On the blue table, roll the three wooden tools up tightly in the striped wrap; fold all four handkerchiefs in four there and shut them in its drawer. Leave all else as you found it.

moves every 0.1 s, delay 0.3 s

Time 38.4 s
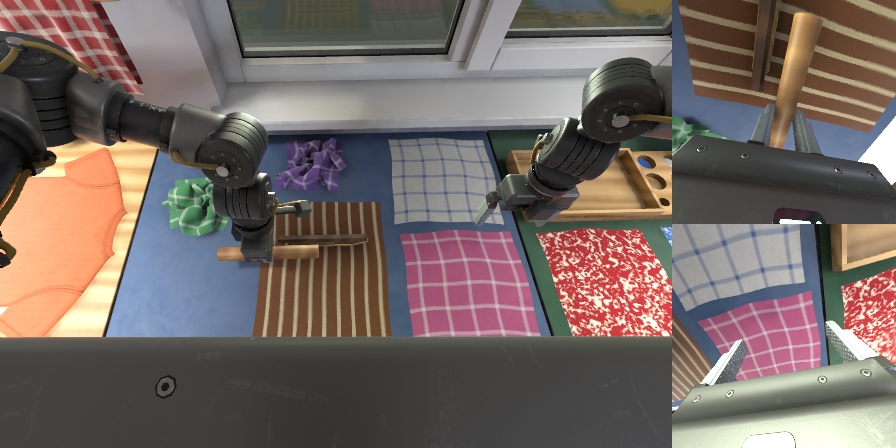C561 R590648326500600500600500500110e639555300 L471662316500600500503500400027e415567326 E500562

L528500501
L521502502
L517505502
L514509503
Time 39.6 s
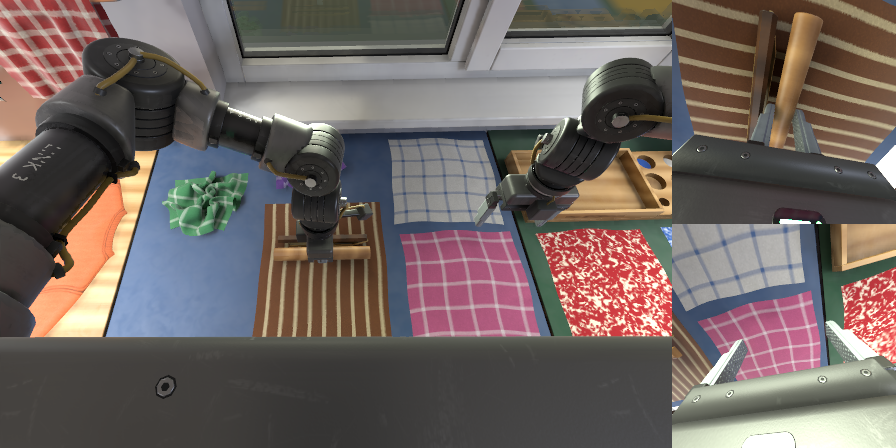C561 R590648326500600500600500500110e639555300 L496669318500600500502500400027e443571328 E500562

L500504501
hold
L499501500
hold
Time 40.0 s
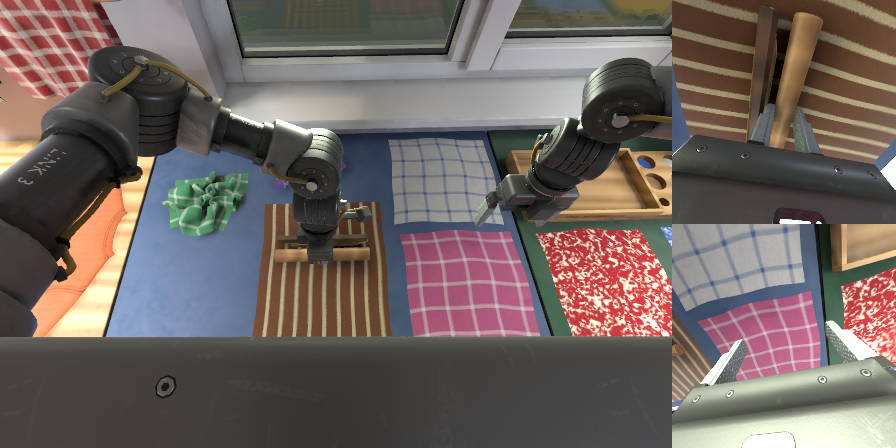C561 R590648326500600500600500500110e639555300 L496672319500600500502500400027e444573328 E500562

hold
L500501500499500500510
L500501500499500500505
hold
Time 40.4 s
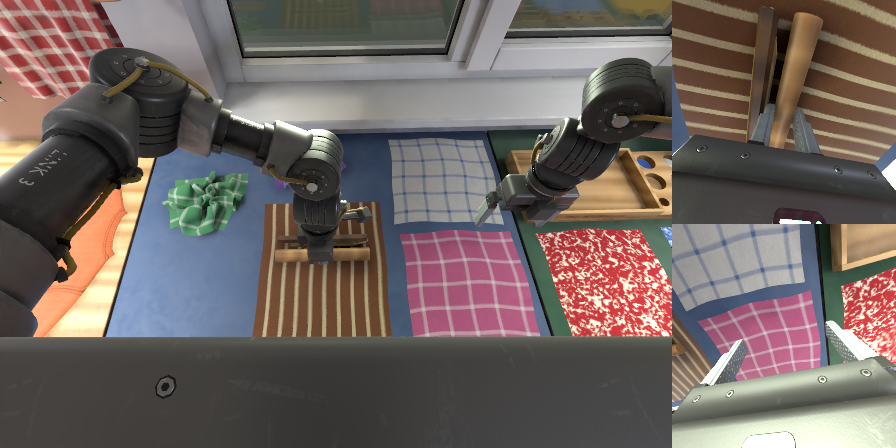C561 R590648326500600500600500500110e639555300 L496672319500600501502501400027e444574328 E500562

hold
hold
hold
hold
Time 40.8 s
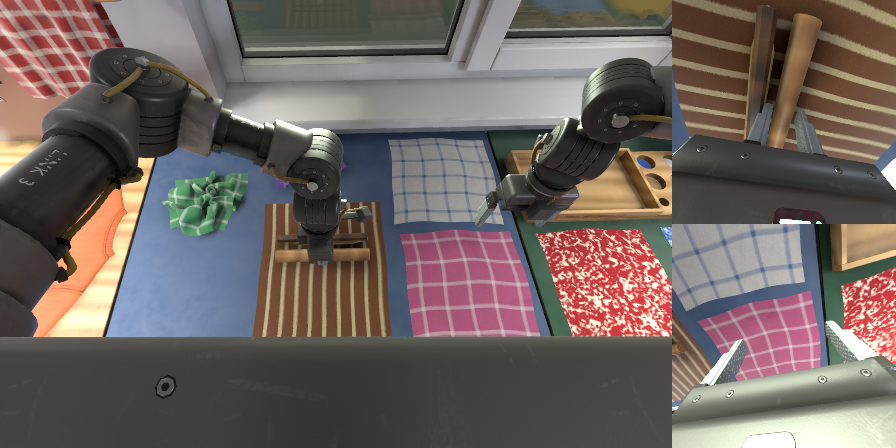C561 R590648326500600500600500500110e639555300 L496672319500600500502500400032e444574328 E500562

hold
L499498500
L499497500
L500494500
L500491500
L500489500
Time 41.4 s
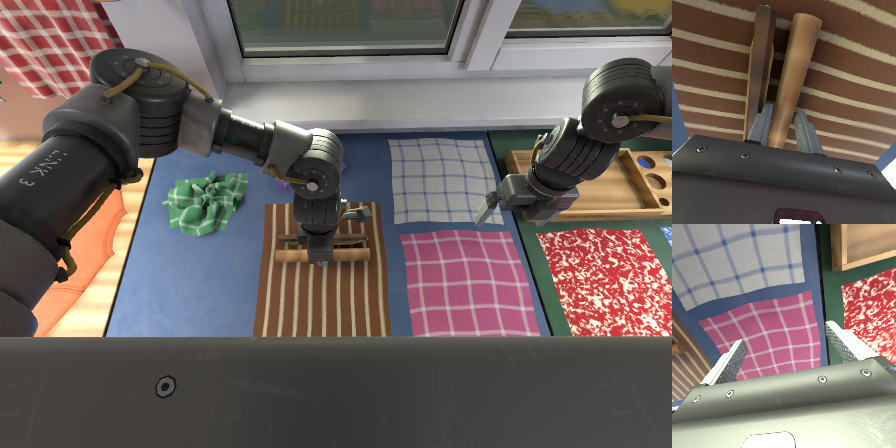C561 R590648326500600500600500500110e639555300 L496672319500600500502500400032e443574328 E500562

L500489500
L498488501500500500503
L493487504
L485487509500500498504
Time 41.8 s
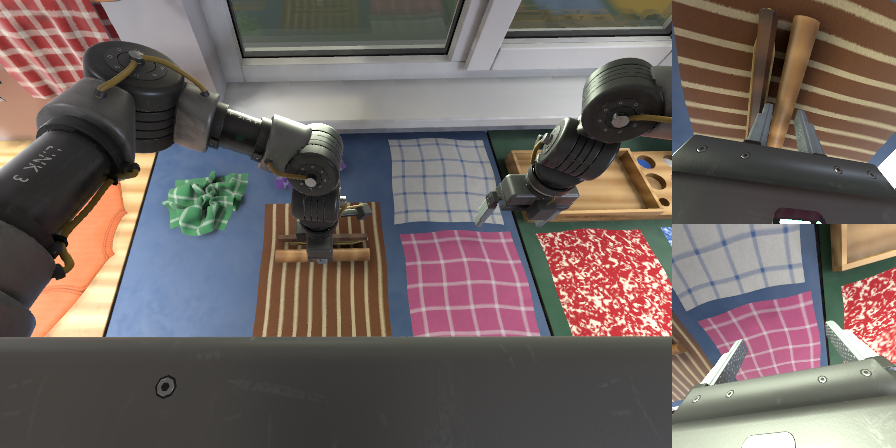C561 R590648326500600500600500500110e639555300 L496669319500600500502500400032e443572328 E500562

L478487513500500497500e469484503
L472486517500500496500
L470486518500500496500
L472488517500500496504
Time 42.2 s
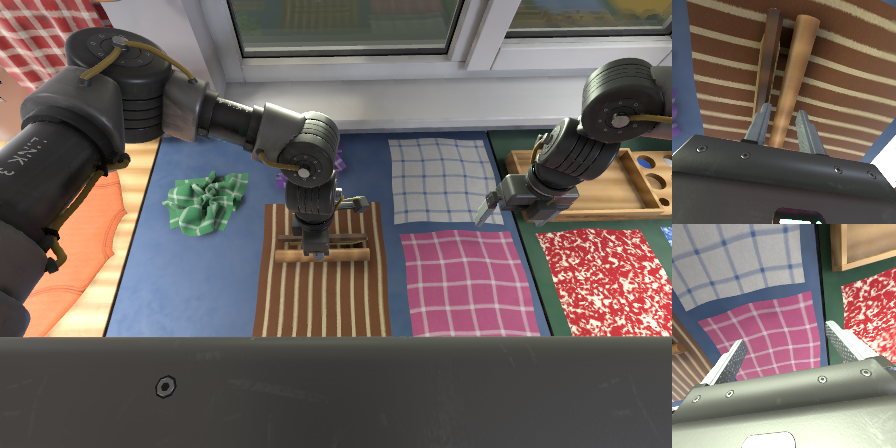C561 R590648326500600500600500500110e638555300 L494664321501600500502500400036e439568329 E500562

L476490514500500497500
L484493509500500498500
hold
hold
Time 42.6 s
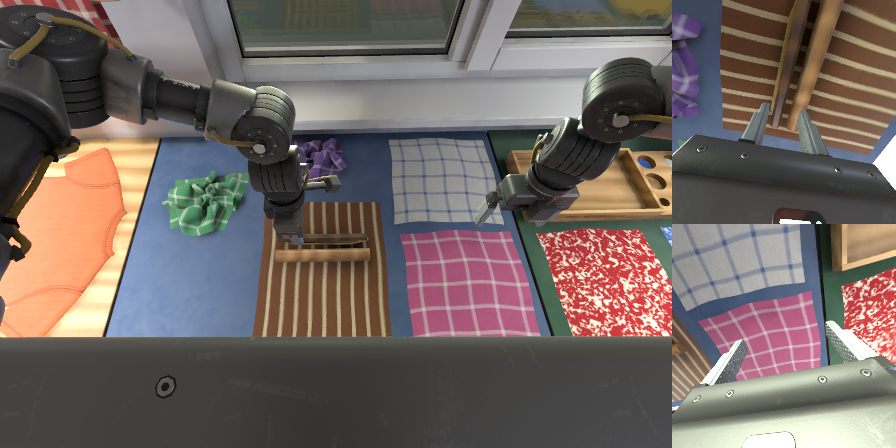C561 R590648326500600500600500500110e639555300 L483659327507600500502500400040e424562329 E500562

L501500500
hold
R498500499500499500492 L499500501
R490501497500495500500 L498502504
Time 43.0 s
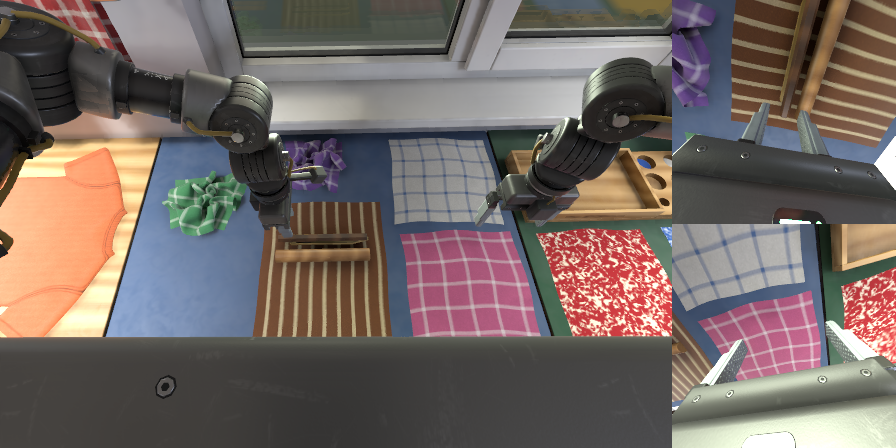C561 R590648326500600500600500500110e639555300 L479657330508600500502500400040e418561328 E500562

R481502495500490500489 L498503507500500500497
R473502494500487500500e483501517 L497504509500500501500
R470502493500485500492e479493521 L496504511500500502500
R467502492500483500500e475494523 L496505513
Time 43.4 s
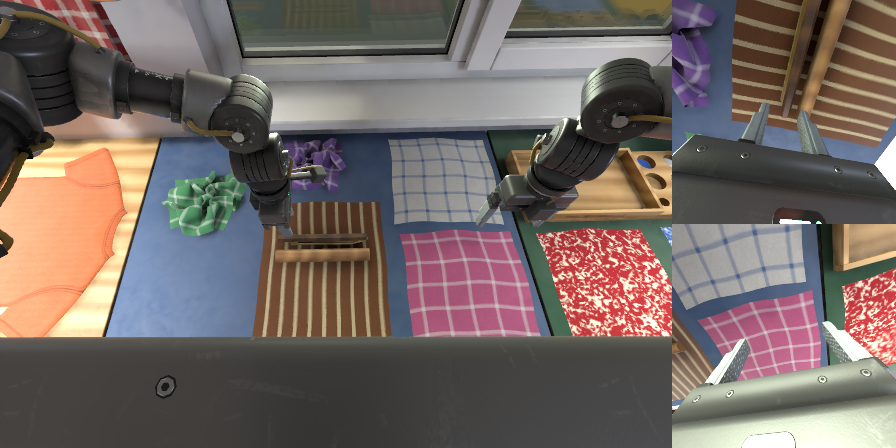C561 R589648326500600500600500502102e638555301 L478657331508600500502500400040e418561328 E500562

R466503491500482500492e472499523 L496506514500500502500
R463503491500481500500 L496506514
R462503490500481500493 L496506514500500502497
R461503490500480500500 L495505515501500502500
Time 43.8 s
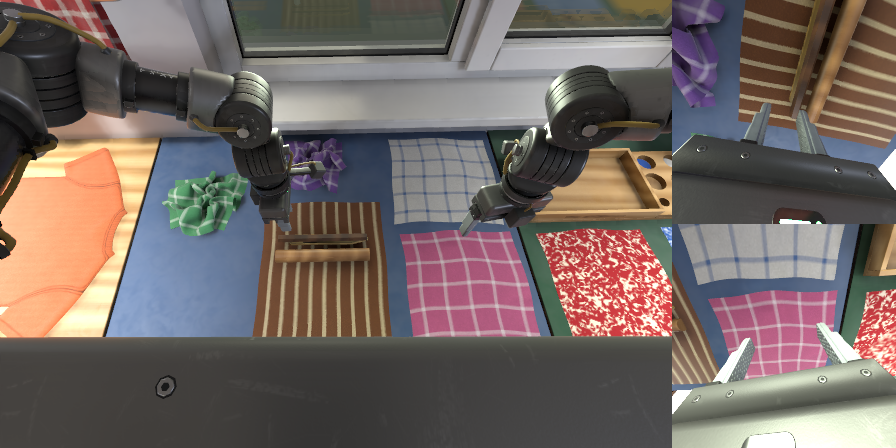C561 R577649323500600500597500522087e630554308 L477659335506600500502500400037e419561328 E500562

R460503490500480500492 L495506514501500502500
R459504490500479500500e457501522 L496505513500500502500
R458504490500479500493e452495522 L497505512500500502500
R459504490500479500500e450496519 L497504512500500502500
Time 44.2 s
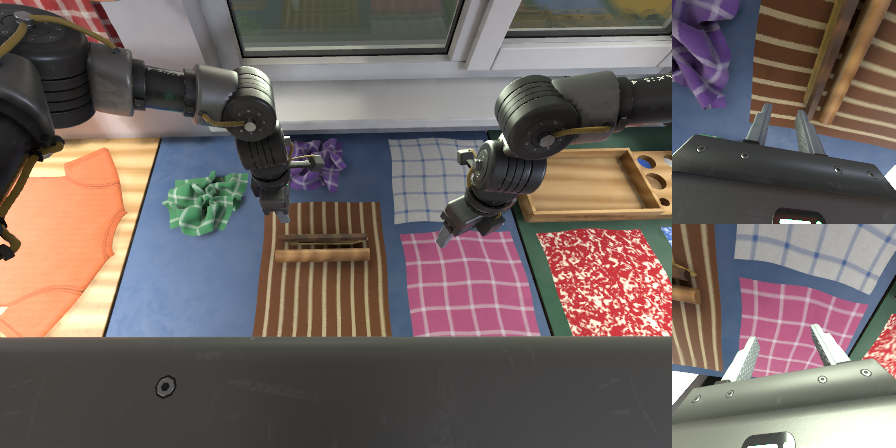C561 R563650319500600500588500547072e617556317 L475662340504600500502500400034e421562328 E500562

R459504490500479500492e452502515 L496505510500500501496
R460504491500480500500e456504512 L497503508500500501500
R461505491500480500492 L498503506
R463505492500481500500
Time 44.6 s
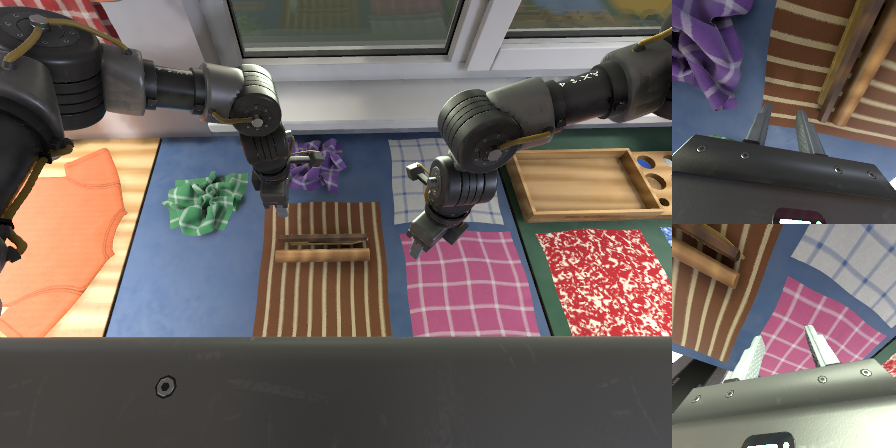C561 R546652315500600500571500570057e599556326 L474664346501600500502500400034e424563329 E500562

R464505492500482501493
R466505493500483501500
R467506494500484500500
R469507495500485500500
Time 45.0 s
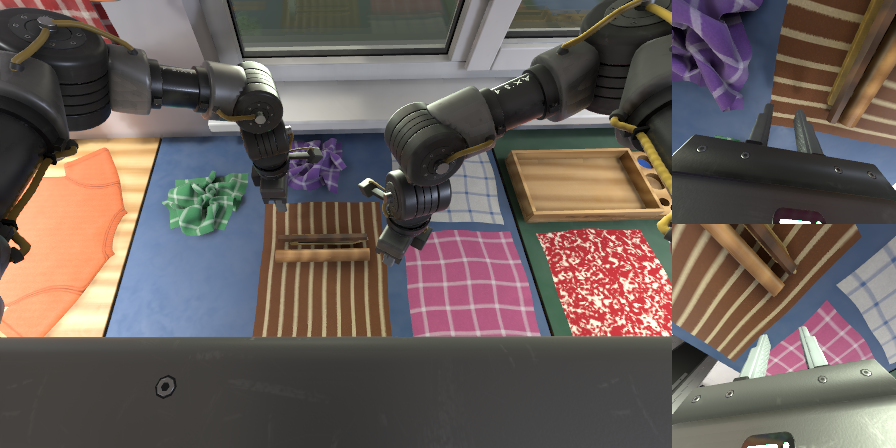C561 R531654312501600500549500587041e581558330 L473665348500600500502500400030e425563329 E500562

R468509495500485500500
R469510495500485500500e466506497
R469512495500485500497e466506496
R471513496500486500500
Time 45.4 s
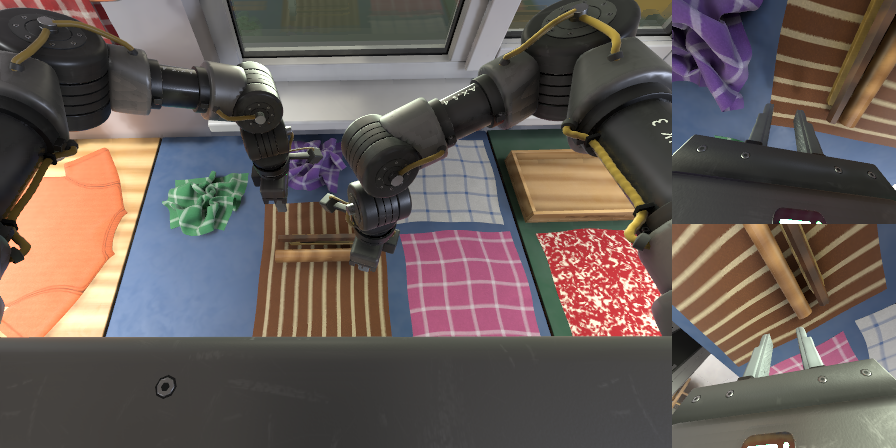C561 R517656310500600500528500596034e567561330 L473665348500600500502500400030e425563329 E500562

R474514496500487501500
R480513497501490501497
R486513498501494500500
R492514500500497500500
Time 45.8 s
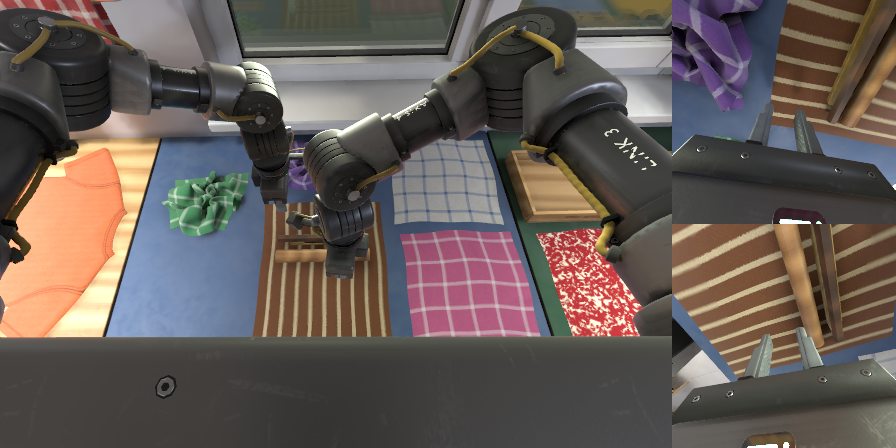C561 R505661308501600500508500600033e554564329 L473665348500600500502500400030e425563329 E500562

R495514500
R498514501
R498513501
R499511502
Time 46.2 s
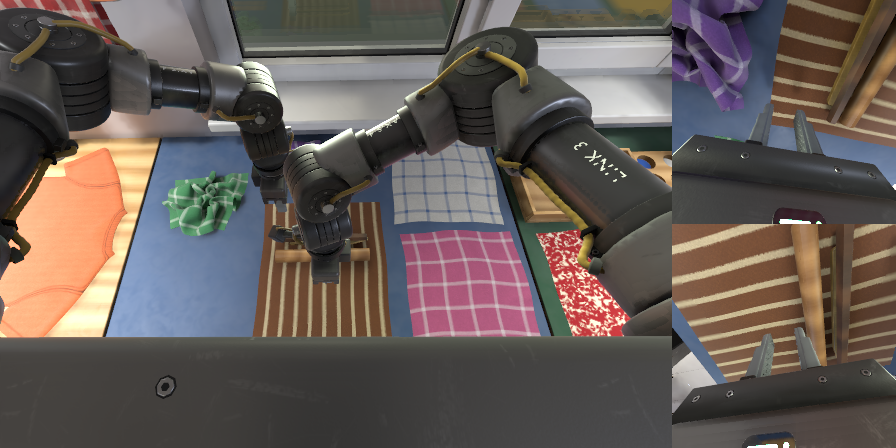C561 R499667307500600500498500600030e548568327 L473665348500600500502500400030e425563329 E500562

R499507503
R500504503
R500501504
R500500505
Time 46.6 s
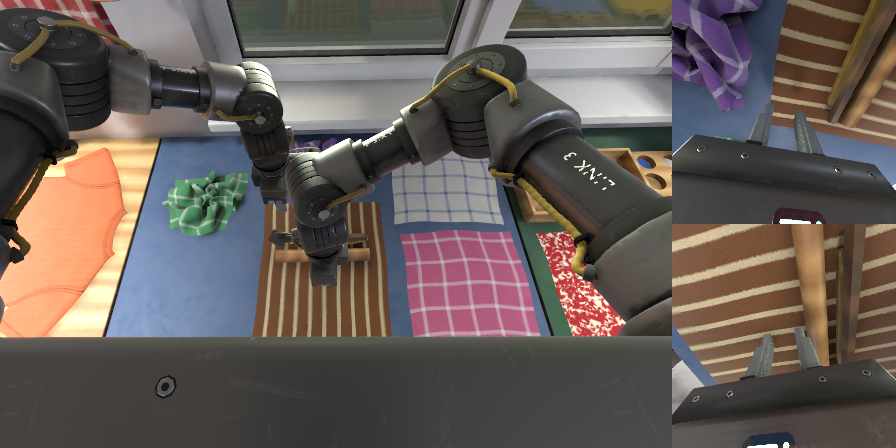C561 R498672307500600500498500600030e547572326 L473665348500600500502500400030e425563329 E500562

R499500506
R500500506
R500500506
R500500505
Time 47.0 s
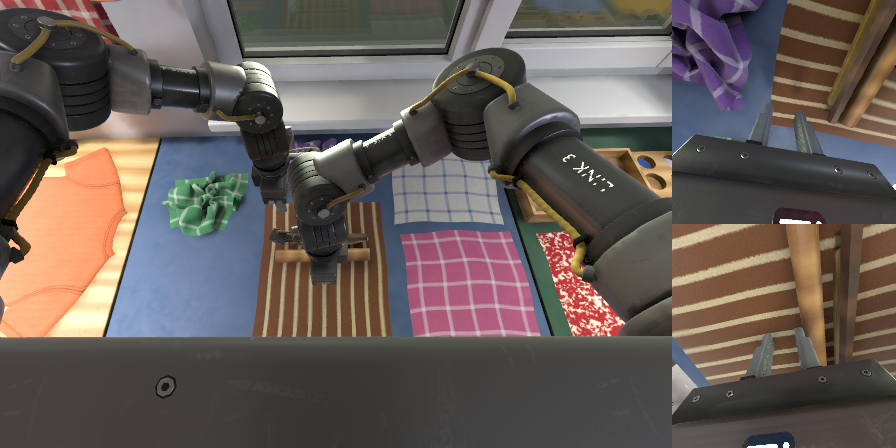C561 R498673309500600500498500600030e548573326 L473665348500600500502500400030e425563329 E500562

R500500504
hold
hold
hold
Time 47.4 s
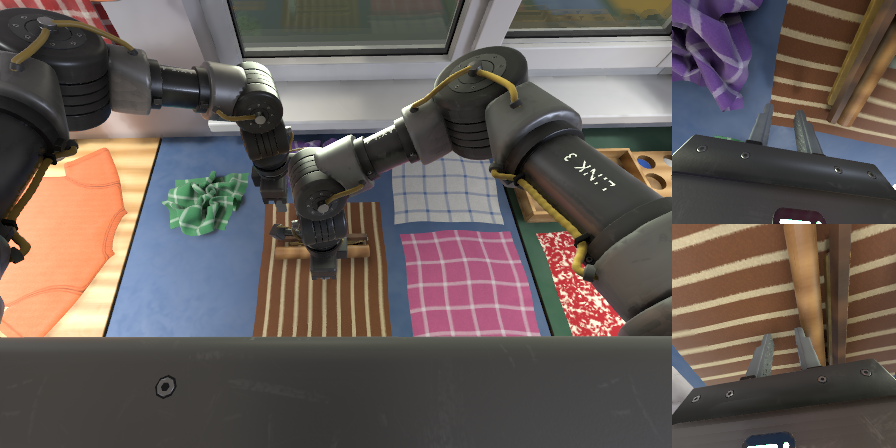C561 R498673311500600500498500600030e548573326 L473665348500600500502500400030e425563329 E500562

R501494500
R502488499
R503483499
R504482499e502484504
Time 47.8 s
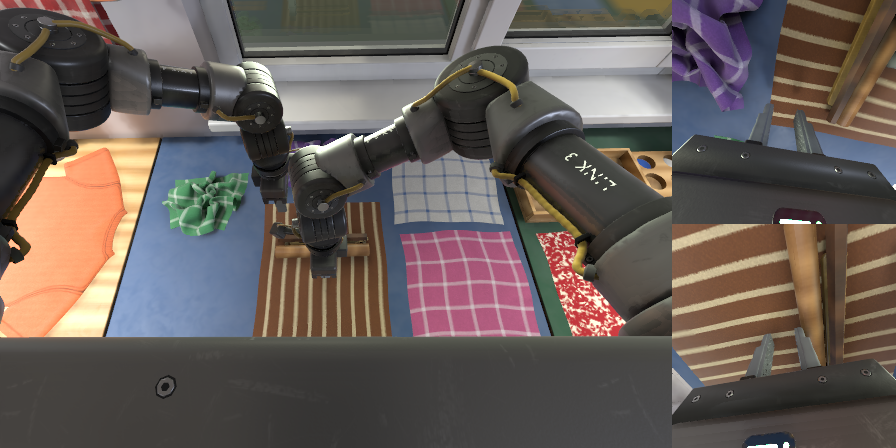C561 R498673312500600500498500600030e548572326 L473665348500600500502500400030e425563329 E500562

R505485499 L500500500
R505489500
R507494504
R509497510 L500501500
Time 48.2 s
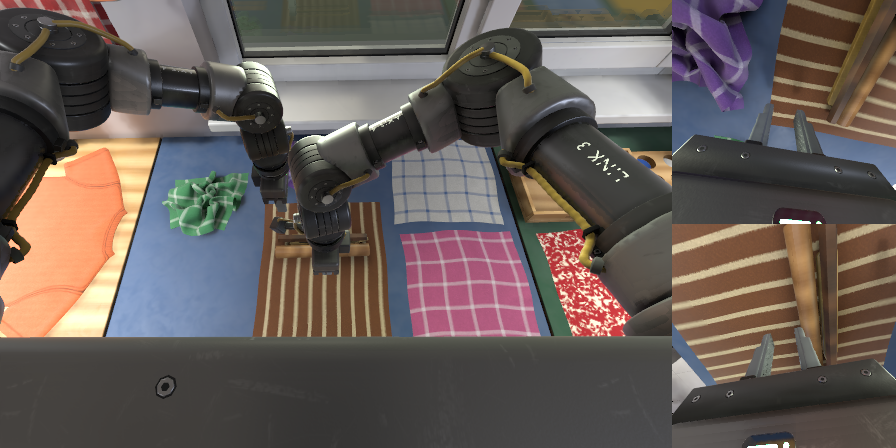C561 R499666312500600500498500600030e549568327 L473665348500600500502500400030e425563329 E500562

R512500519
R515500527
R518500534
R519500538 L501501500
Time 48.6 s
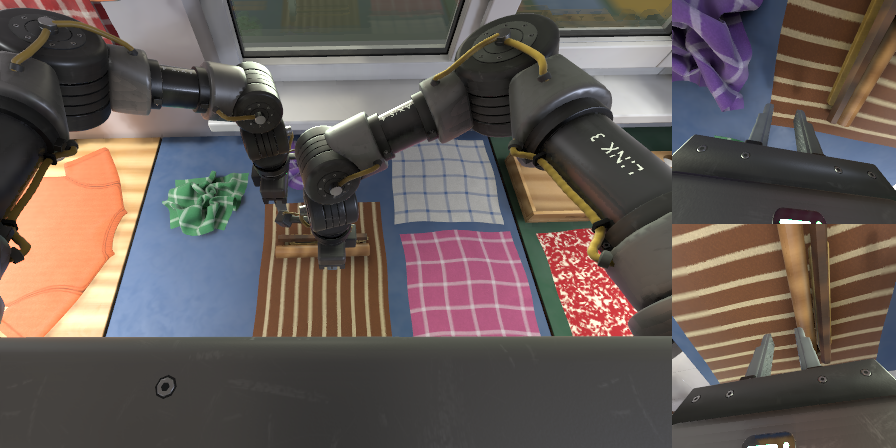C561 R502664314500600500498500600030e552565328 L473665348500600500502500400030e425564329 E500562

R519501541
R518500540e513493502 L500501500
R517500539e509493502
R515500535501500500497 L499501500
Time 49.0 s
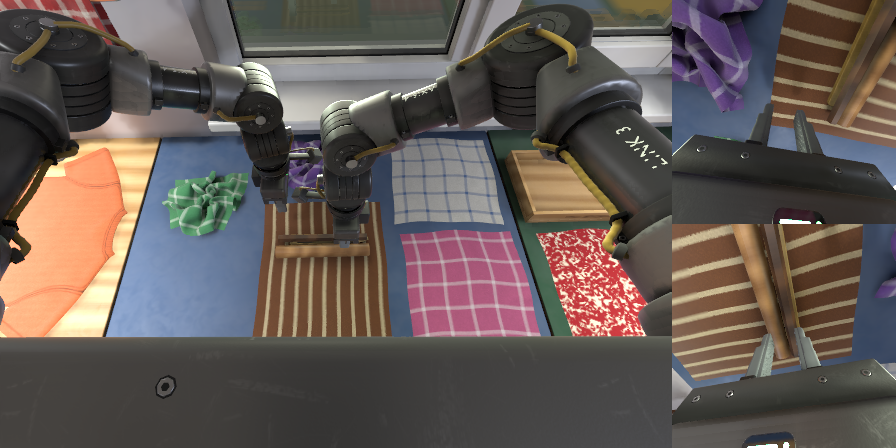C561 R509664328500600500498500600030e560563330 L473665348500600500502500400030e425564329 E500562

R511501528 L500501500
R508501521 L500501500
R505505514 L500505500
R502509509 L500509500
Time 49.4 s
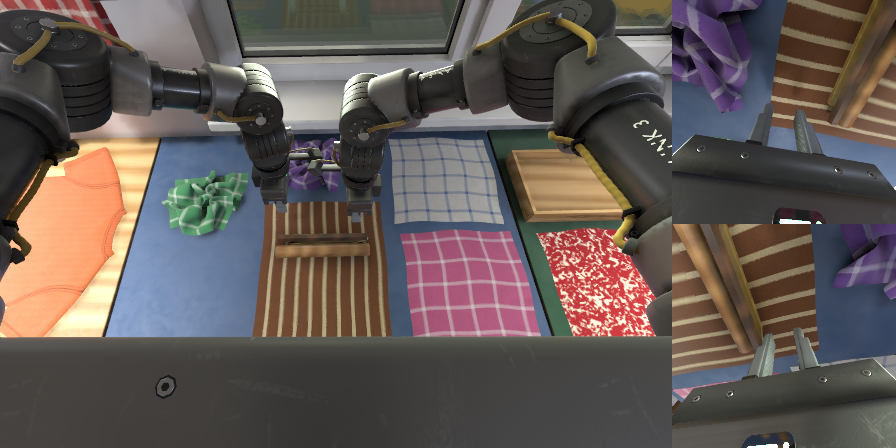C561 R515664342500600500498500600027e564561330 L473665348500600500502500400030e425564329 E500562

R500515506 L500513500
R500518505 L500515500
R501518504 L500515500
R501515502 L500513500
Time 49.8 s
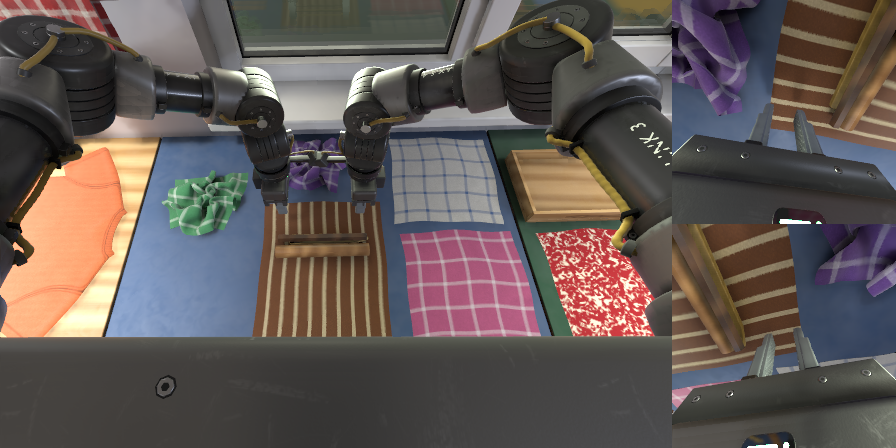C561 R517667348500600500498500600027e565562330 L473668349500600500502500400030e425565329 E500562

R500510501 L500508500
R500506500 L500505499
R500503500 L501503499
R500502500 L500503500e505499501
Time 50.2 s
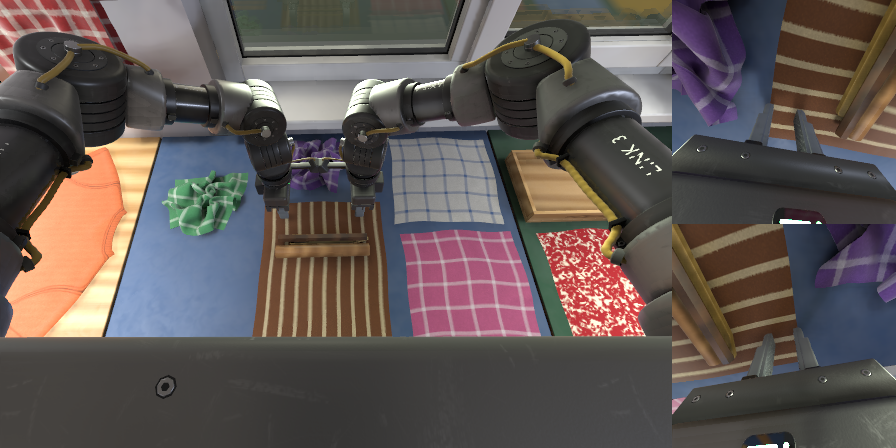C561 R517673349500600500498500600027e563567329 L473674349500600500502500400030e427569328 E500562

R500503500 L500504500500500500497e505499501
L500504500500500500496e502501500
R500504500 L500504499500500500508
hold
